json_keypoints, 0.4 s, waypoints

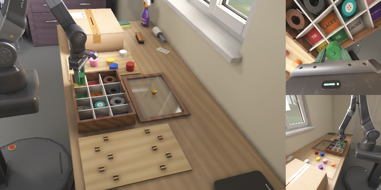R 372 -1 128, 0 0 -100, -51 -86 0, 47. Base. Camera 290 -1059 853, 29 73 -62, 95 -31 8
{"arm": {"points": [371.9, -2.0, 248.0, 389.1, 27.5, 128.2, 354.6, -30.3, 127.9]}, "base": [0.0, 0.0, 0.000]}

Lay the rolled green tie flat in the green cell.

{"arm": {"points": [371.2, -33.3, 233.9, 387.8, -6.0, 113.7, 354.6, -61.5, 114.0]}, "base": [-0.2, -0.2, 0.000]}
